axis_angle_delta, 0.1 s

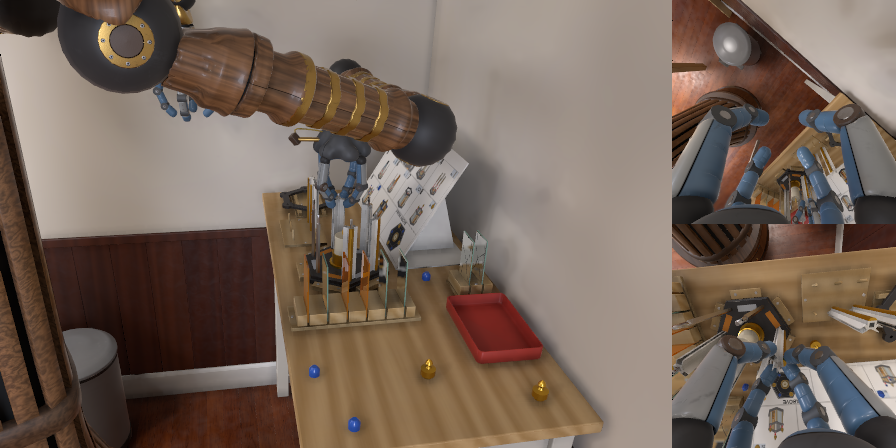R 650 86 154, -2 0 -100, 97 22 -2, 17, tips 0 -28 179, 12 1 178, 0 9 178, -25 -1 178. L 466 491 299, 1 0 -100, 57 82 0, 66, tips 0 43 179, 42 0 179, 0 -42 179, -42 0 179. Camera -123 -893 694, 55 71 -44, 80 -60 3

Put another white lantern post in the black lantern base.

right position: -0.1 0.0 -0.5; rotation: 0.24 -0.93 -0.28 0.2; gripper: 0.3; thumb: -0.1 2.1 -1.2; index: -2.0 -0.4 -1.3; middle: 0.1 -1.9 -1.2; ring: 2.5 -0.7 -1.4
left position: 0.0 0.0 0.0; gripper: 6.6; thumb: 0.0 0.0 0.0; index: 0.0 0.0 0.0; middle: 0.0 0.0 0.0; ring: 0.0 0.0 0.0
